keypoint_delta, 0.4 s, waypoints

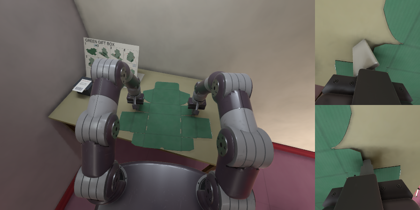R 229 694 464, 2 100 1, 100 -2 -10, 0. L -131 691 501, -2 100 1, 100 2 -10, 0. Base. Head 6 53. Camera 707, 0 80 60, 100 0 0

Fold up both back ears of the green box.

R492494503500500499500500499 L510498502500499497500499497 B500500500
